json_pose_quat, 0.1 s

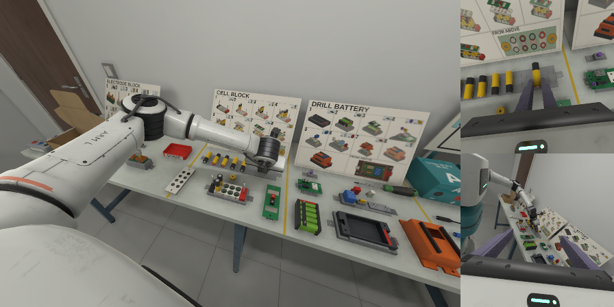R 310 -356 339, 44 87 -21, 89 -38 26, 128. L 617 122 53, 57 10 -82, 15 -99 -2, 20. Base. Head 27 40. Camera 146 39 516, 68 35 -64, 46 -89 0
{"right": {"position": [0.310, -0.356, 0.339], "rotation": [0.255, -0.601, -0.495, -0.574], "gripper": 0.128}, "left": {"position": [0.617, 0.122, 0.053], "rotation": [0.030, -0.950, -0.068, -0.302], "gripper": 0.020}, "base": [0.000, 0.000, 0.000], "head": [0.473, 0.696]}

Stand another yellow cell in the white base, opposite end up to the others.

{"right": {"position": [0.309, -0.356, 0.339]}, "left": {"position": [0.616, 0.123, 0.095], "rotation": [0.064, -0.951, -0.020, -0.302], "gripper": 0.000}, "head": [0.471, 0.697]}
